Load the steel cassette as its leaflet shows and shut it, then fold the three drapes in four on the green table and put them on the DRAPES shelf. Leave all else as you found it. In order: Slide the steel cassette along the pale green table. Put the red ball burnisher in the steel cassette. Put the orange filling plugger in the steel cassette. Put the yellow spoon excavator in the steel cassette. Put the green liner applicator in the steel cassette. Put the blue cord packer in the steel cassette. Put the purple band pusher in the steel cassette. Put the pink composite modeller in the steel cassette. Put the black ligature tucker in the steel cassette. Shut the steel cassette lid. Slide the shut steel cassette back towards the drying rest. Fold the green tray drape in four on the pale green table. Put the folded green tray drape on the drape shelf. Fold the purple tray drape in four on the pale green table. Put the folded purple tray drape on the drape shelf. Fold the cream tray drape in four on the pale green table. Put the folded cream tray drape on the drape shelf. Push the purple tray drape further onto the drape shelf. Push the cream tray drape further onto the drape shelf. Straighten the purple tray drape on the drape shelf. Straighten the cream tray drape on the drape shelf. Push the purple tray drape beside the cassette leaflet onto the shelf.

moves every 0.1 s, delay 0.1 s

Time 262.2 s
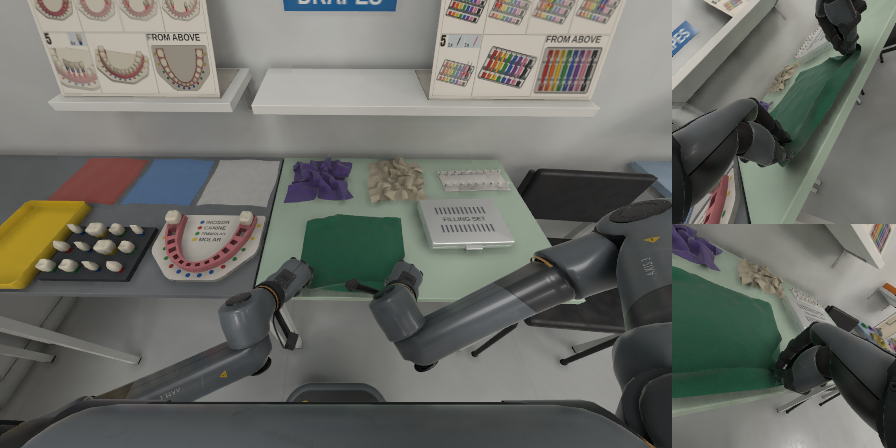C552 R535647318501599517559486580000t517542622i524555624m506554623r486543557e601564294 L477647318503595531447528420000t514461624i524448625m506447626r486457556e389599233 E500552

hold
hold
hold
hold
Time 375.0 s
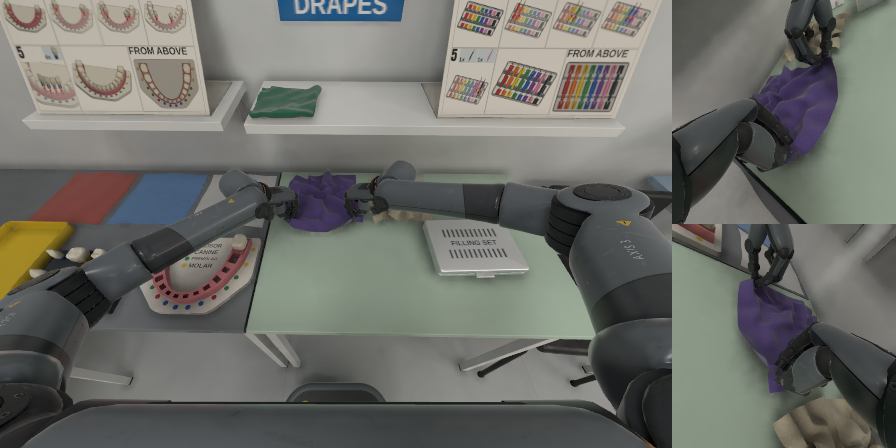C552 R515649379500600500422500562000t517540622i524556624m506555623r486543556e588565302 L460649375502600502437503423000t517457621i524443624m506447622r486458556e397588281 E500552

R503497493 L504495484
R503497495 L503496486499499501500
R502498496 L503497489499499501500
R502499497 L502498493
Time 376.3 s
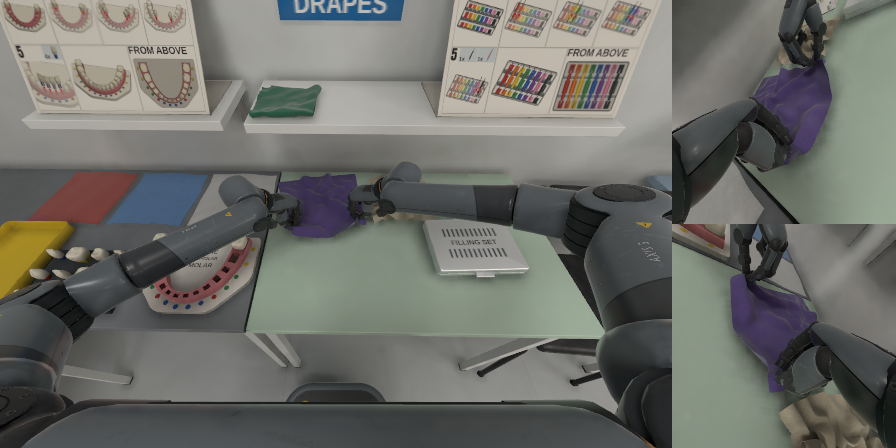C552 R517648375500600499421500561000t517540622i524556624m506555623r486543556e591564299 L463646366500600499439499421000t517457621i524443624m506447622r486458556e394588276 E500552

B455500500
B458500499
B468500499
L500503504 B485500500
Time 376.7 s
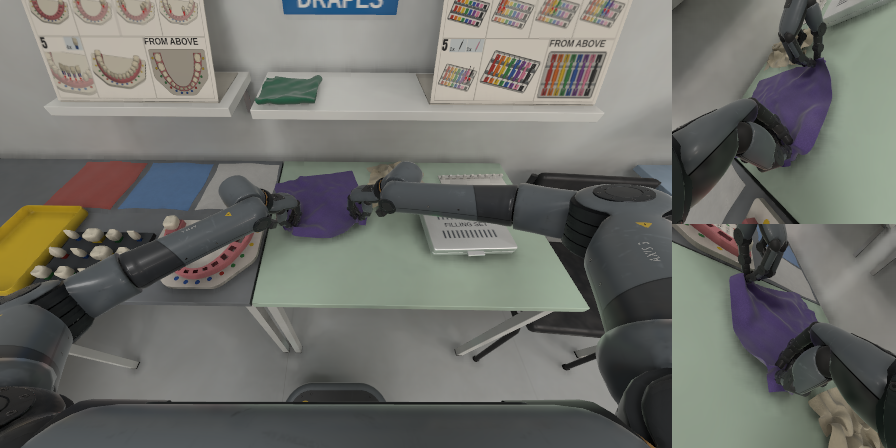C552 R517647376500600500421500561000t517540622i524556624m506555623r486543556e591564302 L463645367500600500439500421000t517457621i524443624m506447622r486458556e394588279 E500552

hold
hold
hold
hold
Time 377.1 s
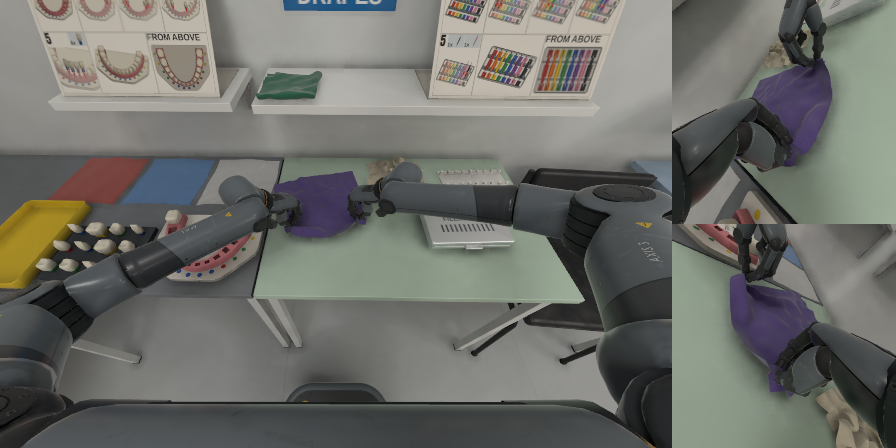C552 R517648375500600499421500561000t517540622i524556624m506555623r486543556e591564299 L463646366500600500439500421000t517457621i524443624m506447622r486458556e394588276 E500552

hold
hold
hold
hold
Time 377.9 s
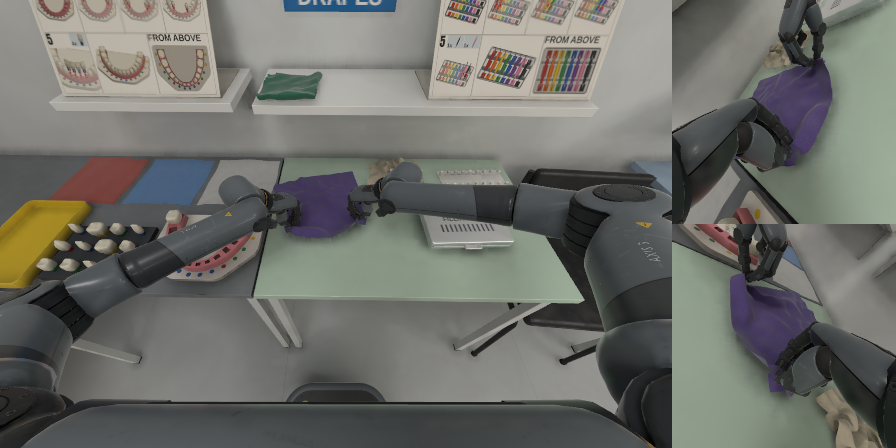C552 R516647376500600500421500561000t517540622i524556624m506555623r486543556e591564301 L463646367500600500439500421000t517457621i524443624m506447622r486458556e394588277 E500552

R502496500500499500500 L502497498
R504491500501498500500 L505492494501500500500
R506485500502497501500 L508487491501500501500
R508481499502497501500 L510484488501500501500
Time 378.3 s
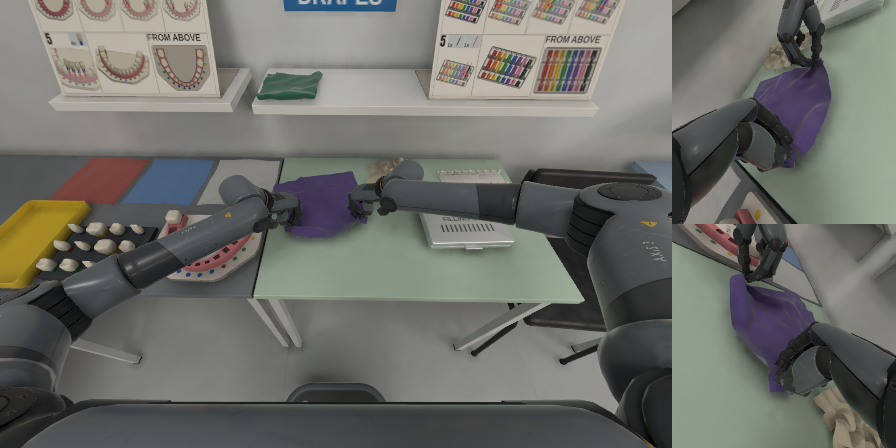C552 R517646376500600500420500560000t517540622i524556624m506555623r486543556e592563300 L464644365500600501439500421000t517457621i524443624m506447622r486458556e394588276 E500552

R510476500502495501500 L513479486502500501500
R512473501502494501500 L515476483502500501500
R513471500502494501500 L516475483502500501500
R512471500502494501500 L516475482502500501500
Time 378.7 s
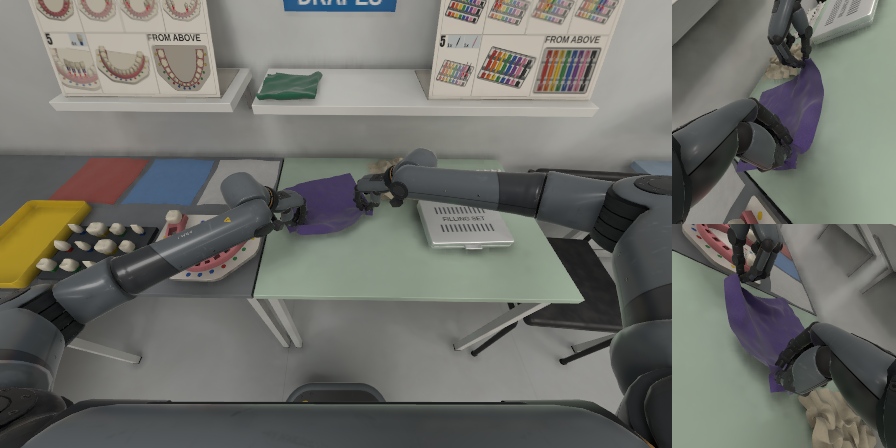C552 R521636376498600504416496554000t517540622i524556624m506555623r486543556e597557298 L469636359498600503439501421000t517457621i524443624m506447622r486458556e392588275 E500552

R512471501502494501500 L517474482502500502500
R512471500502494501500 L517475483502500502500
R513471498502495501500 L517475483502500501500
R512471496502496502500e511485491 L516474482502500501500
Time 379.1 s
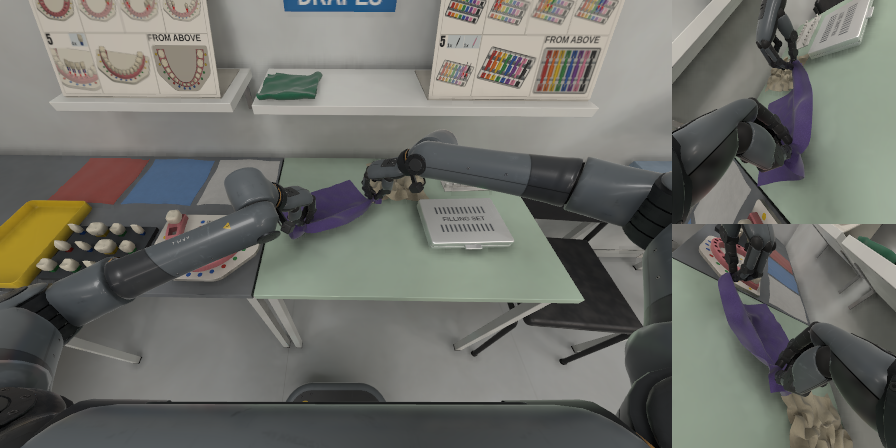C552 R527623376496600508411493546000t517540622i524556624m506555623r486543556e603552294 L476625352496600507439503421000t517457621i524443624m506447622r486458556e392587275 E500552

R511472494501497502500 L514473483e502496507
R510471491501498501500 L513472483501500501500e503493509
R509472489 L511471484501500501500
R509474487501500500500 L510472484501500502500
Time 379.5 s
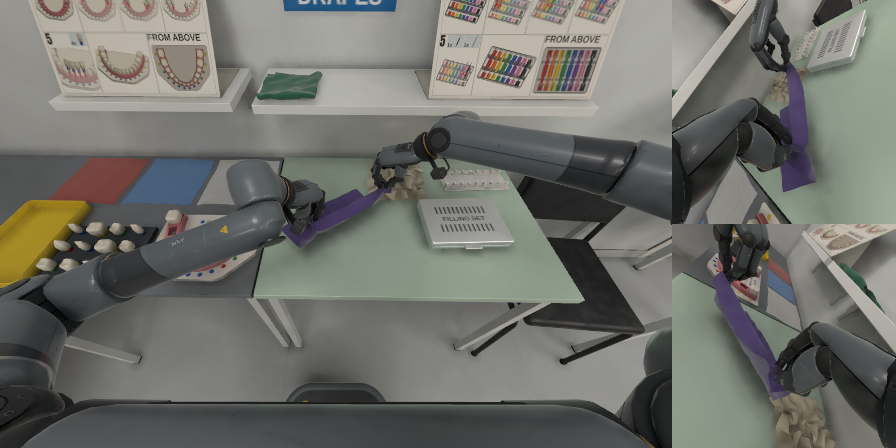C552 R532610373494599510409490541000t517540622i524556624m506555623r486543556e608545289 L483613345495599510439504421000t517457621i524443624m506447622r486458556e393585278 E500552

R509472487501500501500 L509470485
R509473487501500501500 L509470484501500501500
R509473487501500501500 L509470484502500501500
R509473487 L508471485
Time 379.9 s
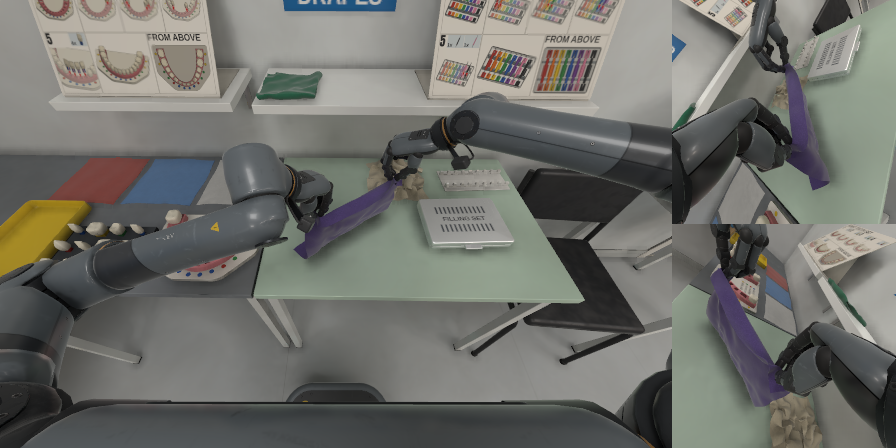C552 R536598368493599512410488541000t517540622i524556624m506555623r486543556e613540282 L487600338493599511439505421000t517457621i524443624m506447622r486458556e395583283 E500552

R509473487501500501500 L508471485501500501500
R509474487 L509471485501501501500e520506514
R508476489 L509473487501501501500e536527510
R507480491500500501500 L507478489501500501500e543535506
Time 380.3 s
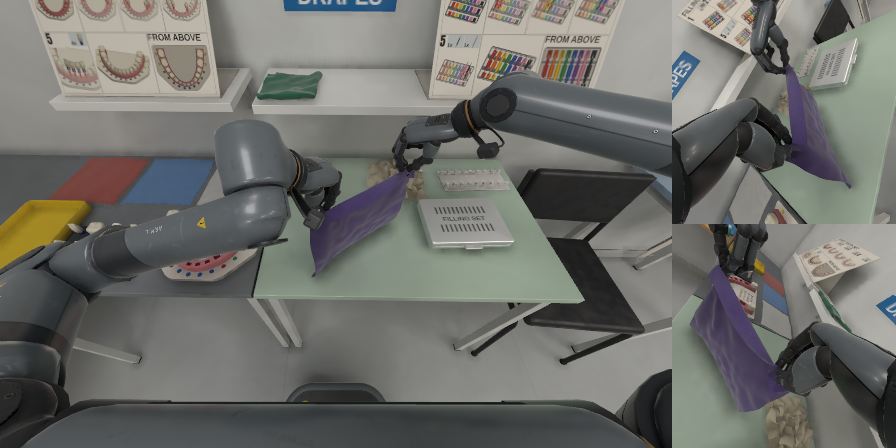C552 R540587362492599514410486541000t517540622i524556624m506555623r486543556e617535274 L491587331492599514439506421000t517457621i524443624m506447622r486458556e400582289 E500552

R505486493 L504484492e536525504
R503491495 L503489495e525514504
R501494498 L501494498e513506503
R500498500500500500500 Le504501501
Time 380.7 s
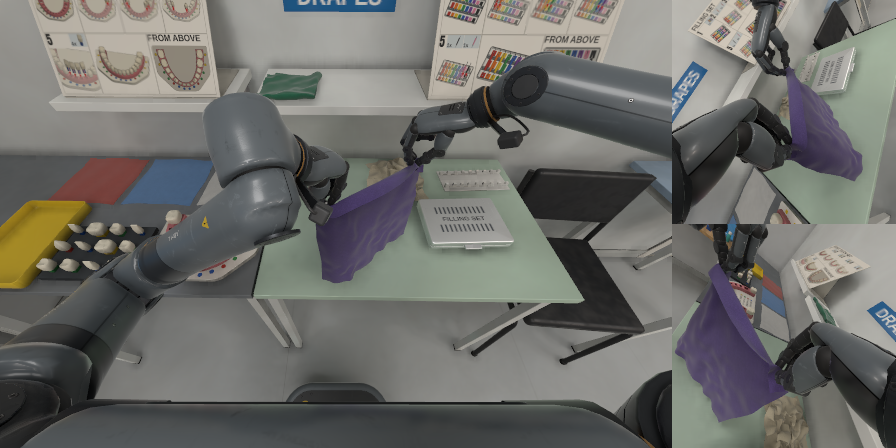C552 R542580359491599514410485541000t517540622i524556624m506555623r486543556e618532270 L493580328491599515439506421000t517457621i524443624m506447622r486458556e415593291 E500552

hold
hold
hold
hold
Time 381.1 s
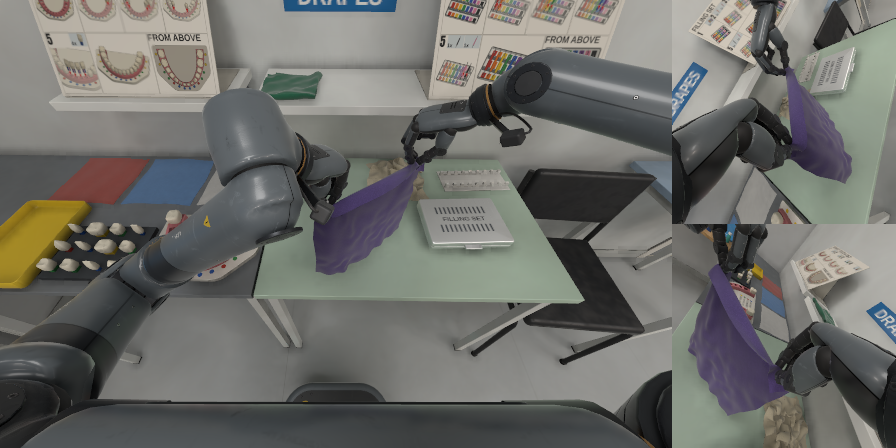C552 R542579358491598515410485541000t517540622i524556624m506555623r486543556e618532270 L493579327491599515439506421000t517457621i524443624m506447622r486458556e416593291 E500552

R501500500
hold
hold
L500500499
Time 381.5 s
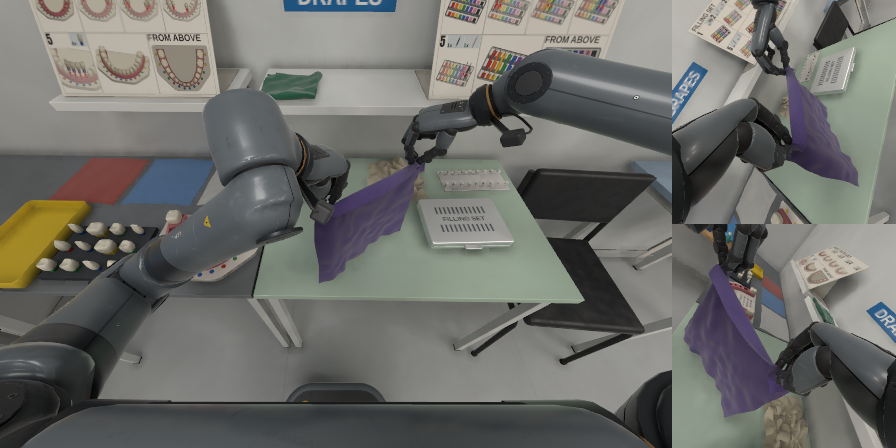C552 R542580358491599514410485541000t517540622i524556624m506555623r486543556e618532270 L493579327491599515439506421000t517457621i524443624m506447622r486458556e416593291 E500552

hold
hold
hold
hold
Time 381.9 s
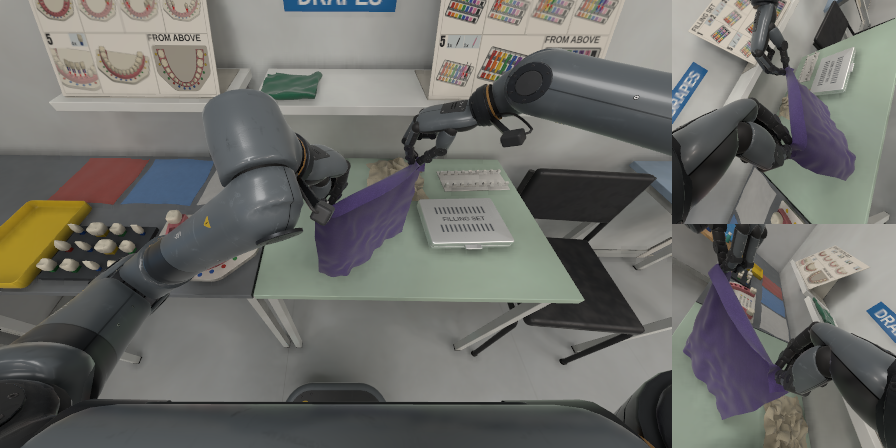C552 R542580358491599514410485541000t517540622i524556624m506555623r486543556e618532270 L493580327491599515439506421000t517457621i524443624m506447622r486458556e416593291 E500552

hold
hold
R500500500
hold
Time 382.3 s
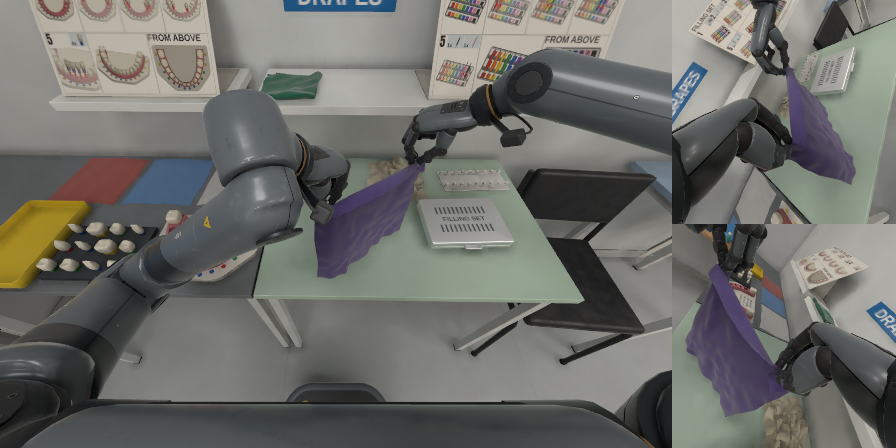C552 R542580358491599514410485541000t517540622i524556624m506555623r486543556e618532270 L493580327491599515439506421000t517457621i524443624m506447622r486458556e416593291 E500552

hold
hold
hold
hold
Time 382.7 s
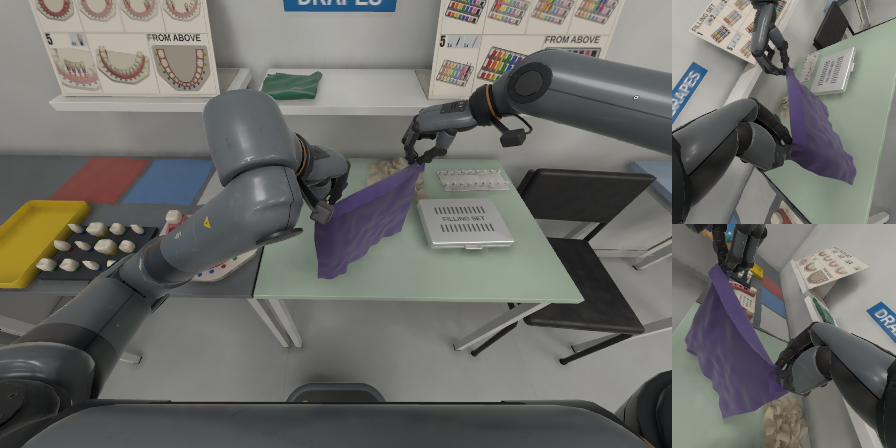C552 R542580358491599514410485541000t517540622i524556624m506555623r486543556e618532270 L493580327491599515439506421000t517457621i524443624m506447622r486458556e416593291 E500552

hold
hold
hold
R499504501 L499503501
R498508503 L498507503
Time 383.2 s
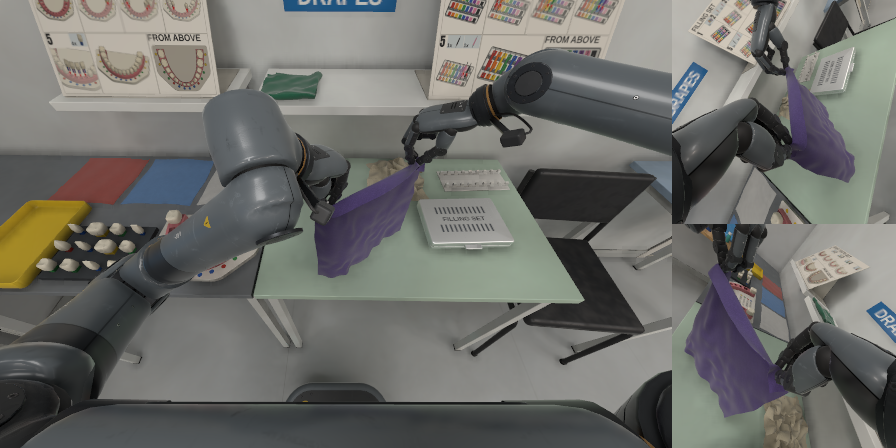C552 R542580358491599514410485541000t517540622i524556624m506555623r486543556e618532270 L493580327491599515439506421000t517457621i524443624m506447622r486458556e416593291 E500552

R497512506501500500500 L496512506
R495514508 L495515508
R493517511 L493518511
R491520513 L491520513
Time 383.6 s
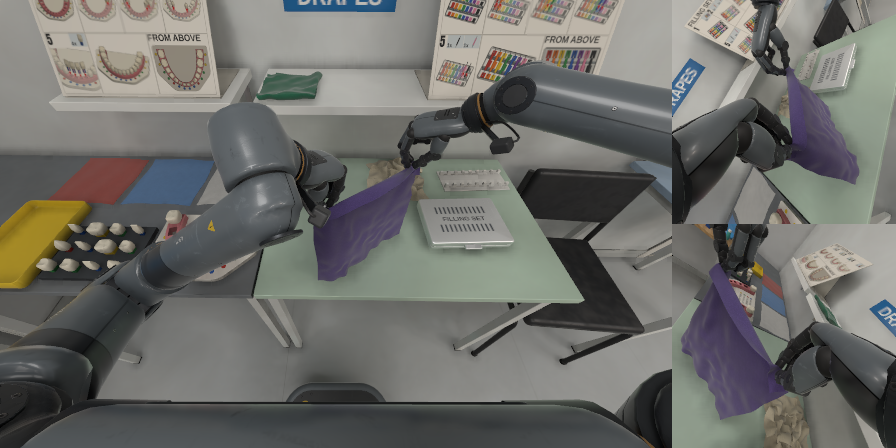C552 R541584361491598515410485541000t517540622i524556624m506555623r486543556e618534272 L492584330491599515439506421000t517457621i524443624m506447622r486458556e413595288 E500552

R490520516 L489520516
R489519517 L489519517501499500500
R489519516 L489518517
R490519516501499500500 L489519516501499500500
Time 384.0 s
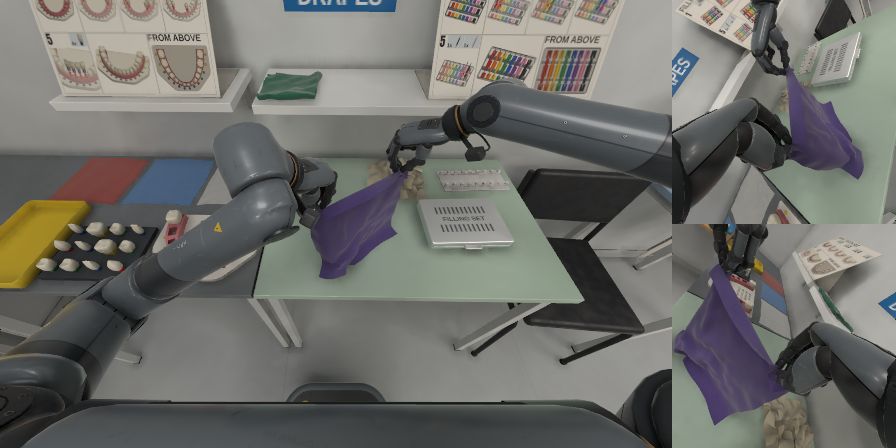C552 R536593368490598515410485541000t517540622i524556624m506555623r486543556e614539280 L487593336491598515439506421000t517457621i524443624m506447622r486458556e408597282 E500552

R490518516 L490519516501498500500
R490519516502500500500e489509515 L490519516501497500500
R490519516e488507515 L490519516501497500500
R490519516502500501500 L490519516502497500500
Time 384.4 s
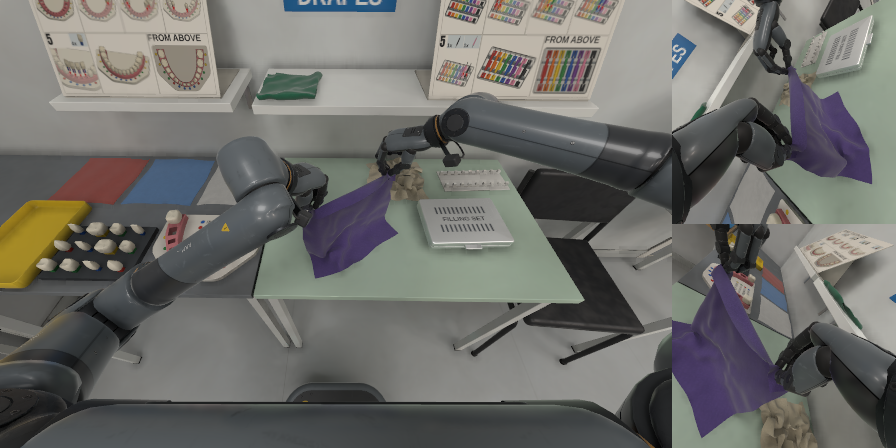C552 R532601375490598516410485540000t517540622i524556624m506555623r486543556e609544287 L483601344490598516441507419000t517457621i524443624m506447622r486458556e405599277 E500552

R490519516 L489519516502497500500
R490519516 L490519516502497500500
R490520515502500501500 L490520516502496500500
R490520515 L490520515502496500500
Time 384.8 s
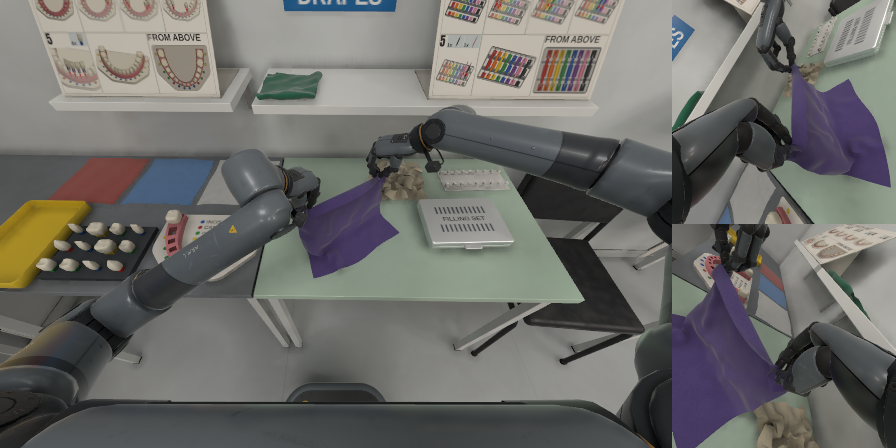C552 R527610382489598517410483540000t517540622i524556624m506555623r486543556e603549294 L478609351489598517445509417000t517457621i524443624m506447622r486458556e403600274 E500552

R490520515502500501500 L491520515502496500500
R491519514 L491520514502496500500
R492517512502501500500 L492518512502497500500
R493514511 L493514510502497500500
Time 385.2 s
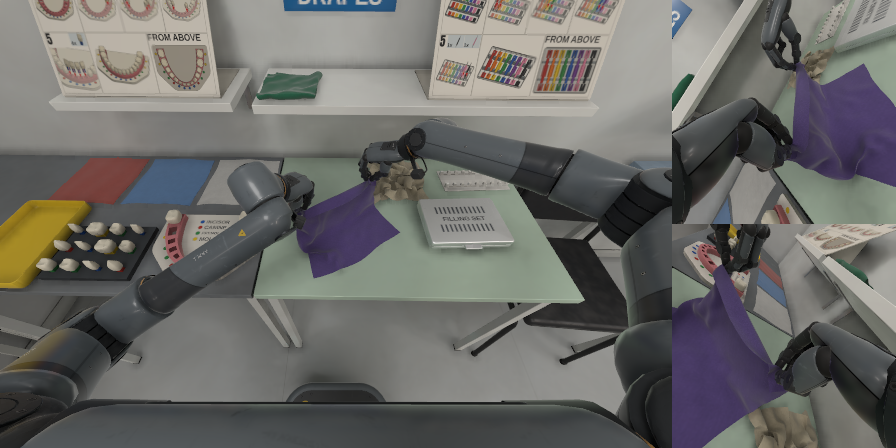C552 R523619389488597519410481539000t517540622i524556624m506555623r486543556e597556298 L474618358488597519450511414000t517457621i524443624m506447622r486458556e403601271 E500552

R495511508501500501500 L495510508
R497507505501500501500 L497508505501499500500
R499504502
L500501500
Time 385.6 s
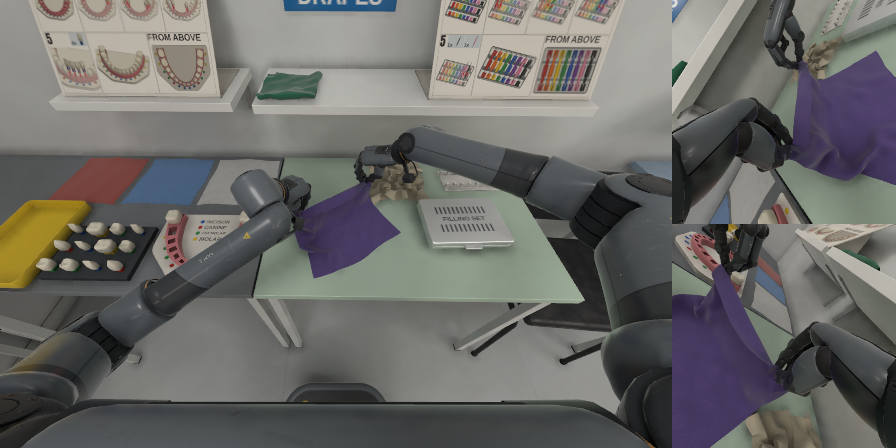C552 R521624392487597521410480539000t517540622i524556624m506555623r486543556e593560300 L471623361487597520453512413000t517457621i524443624m506447622r486458556e404602270 E500552

hold
hold
hold
hold
R502498498499500499500 L500496499499500500500
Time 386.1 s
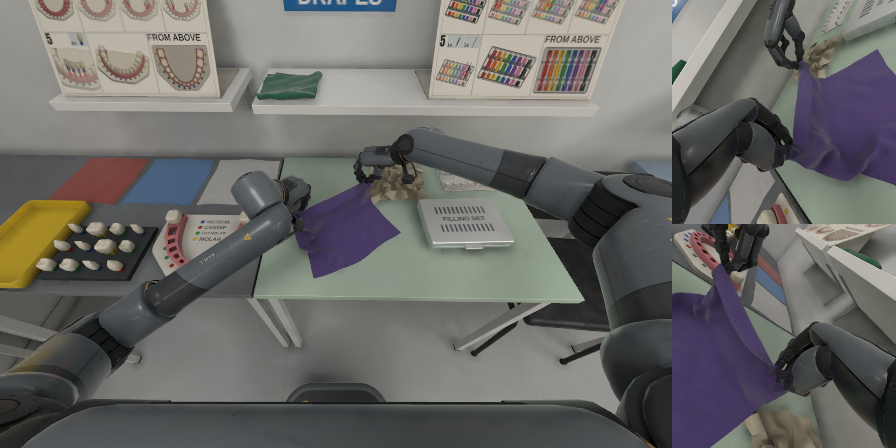C552 R520624393487597521410480539000t517540622i524556624m506555623r486543556e593560301 L471624361487597521453512413000t517457621i524443624m506447622r486458556e404603270 E500552

R504497495498500499500 L501494497498500499500
R506500492498499499500 L503496493497499498500
R508504489497498498500e506496496 L506501489497498498500
R510507486497498498500e508495495 L509506486497498498500
